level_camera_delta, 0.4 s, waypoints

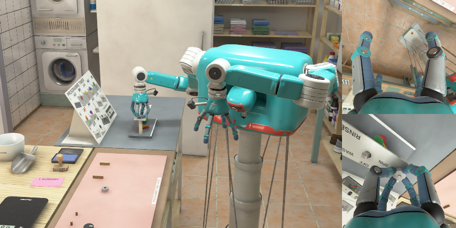R -152 784 2045, -1 100 1, -28 0 -96, 22, tips 0 -17 122, 17 0 121, 0 18 122, -17 0 122. L 151 572 1333, 0 100 0, -86 0 51, 126, tips 0 73 123, 73 0 123, 0 -73 123, -73 0 123. Base. Camera 902, 0 35 93, 100 0 0

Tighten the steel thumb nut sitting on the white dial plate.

R498498498499586501487t500499500i501500500m500501500r499500500 L500500499500500500500 B500500500
